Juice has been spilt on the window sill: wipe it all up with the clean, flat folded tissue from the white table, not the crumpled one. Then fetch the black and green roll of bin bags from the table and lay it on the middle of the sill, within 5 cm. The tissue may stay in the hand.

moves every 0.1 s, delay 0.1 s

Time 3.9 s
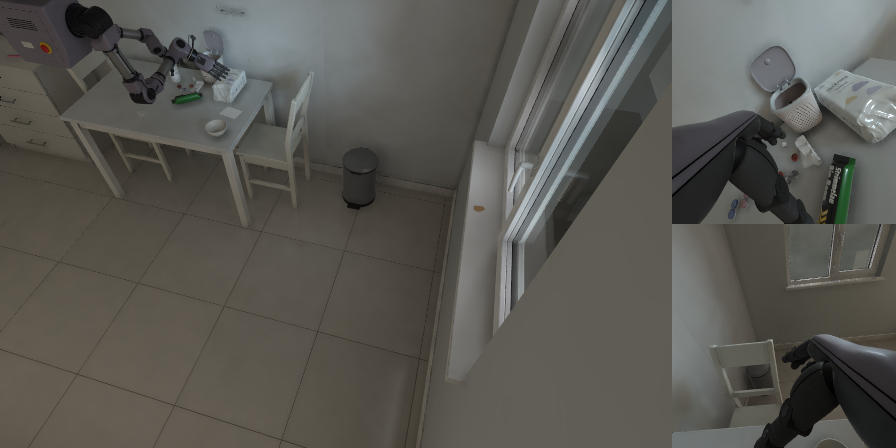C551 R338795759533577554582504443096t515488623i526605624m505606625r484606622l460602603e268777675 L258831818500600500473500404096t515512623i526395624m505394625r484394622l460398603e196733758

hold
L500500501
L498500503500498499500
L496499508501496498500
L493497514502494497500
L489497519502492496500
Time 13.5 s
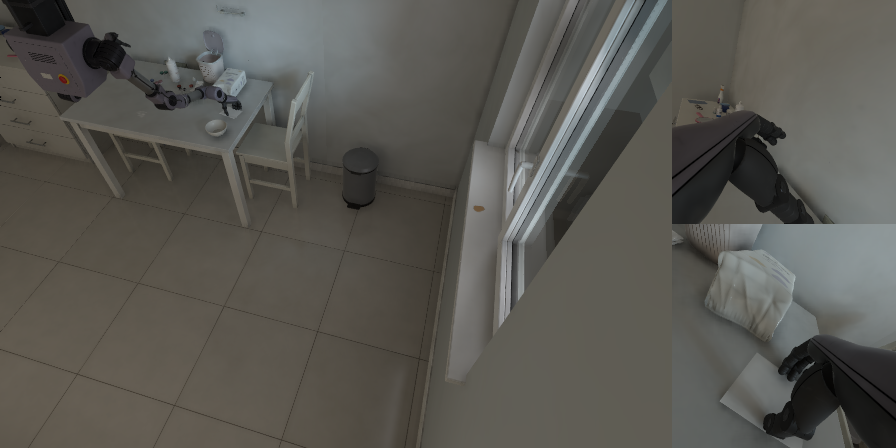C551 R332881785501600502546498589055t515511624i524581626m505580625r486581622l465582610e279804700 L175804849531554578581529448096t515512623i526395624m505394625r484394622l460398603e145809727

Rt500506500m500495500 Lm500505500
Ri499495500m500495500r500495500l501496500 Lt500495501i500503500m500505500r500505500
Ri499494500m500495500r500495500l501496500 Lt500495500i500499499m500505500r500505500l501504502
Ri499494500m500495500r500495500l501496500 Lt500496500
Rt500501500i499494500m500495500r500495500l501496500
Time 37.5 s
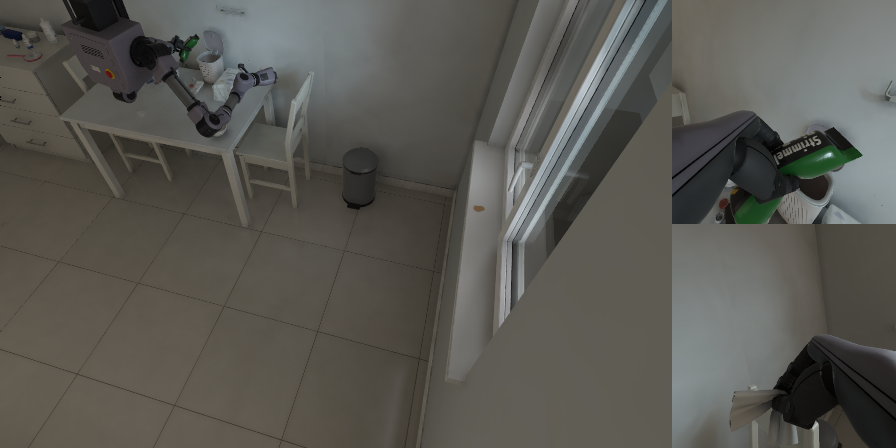C551 R407797747510558581594468512000t514533623i520545624m505543623r489547622l472548609e351787629 L277805836558562553558515420014t516471625i521442626m505442625r489447622l471447609e215812729

L504489504503499496500
hold
hold
hold
hold
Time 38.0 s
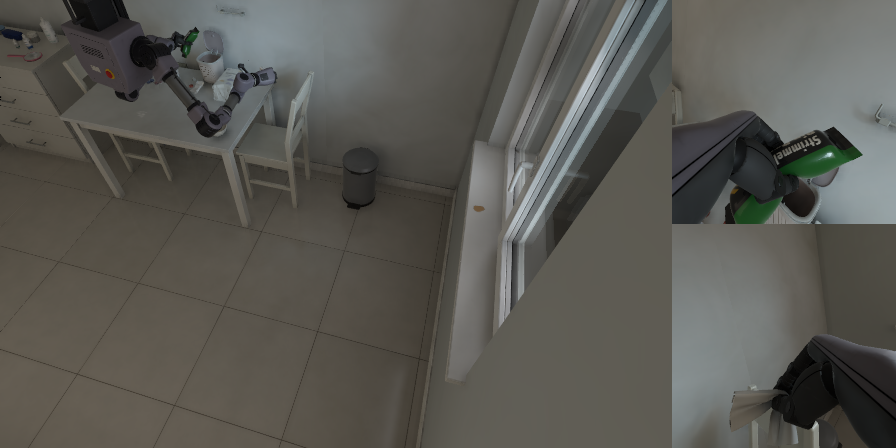C551 R407797747510558581594468512000t514533623i520545624m505543623r489547622l472548609e352787629 L278801838561556556559515421014t516471625i521442626m505442625r489447622l471447609e218812731

L499500500
L499501501
hold
hold
hold
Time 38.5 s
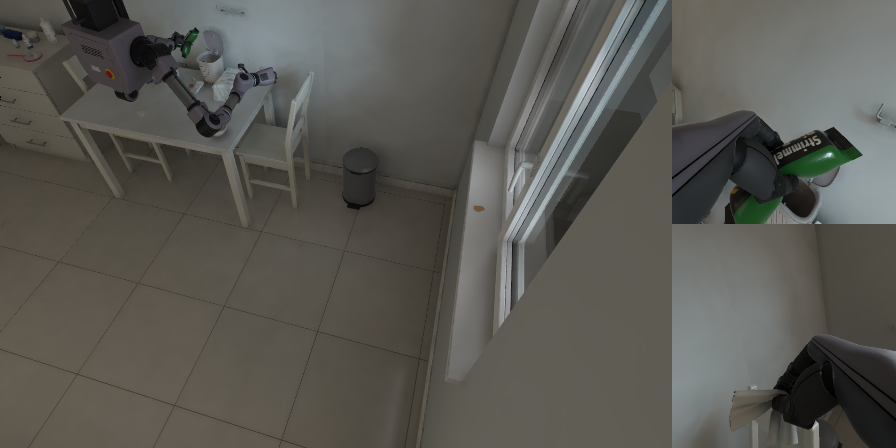C551 R407797747510558581594468512000t514533623i520545624m505543623r489547622l472548609e352787629 L278801839561556556559515421014t516471625i521442626m505442625r489447622l471447609e217812732

hold
hold
hold
B502499498
B505496495
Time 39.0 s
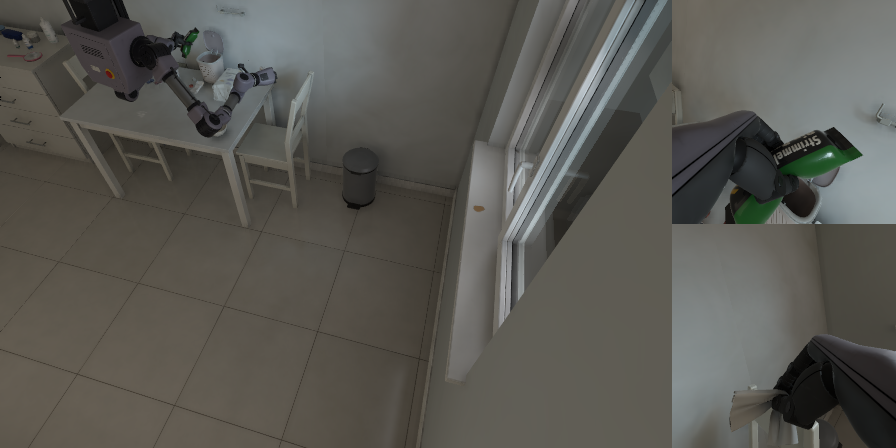C551 R407797747510558581594468512000t514533623i520545624m505543623r489547622l472548609e352787629 L278801839561556556559515421014t516471625i521442626m505442625r489447622l471447609e217812732

B509492491
B514489487
L501499500 B518486484
B522482480
B524479477
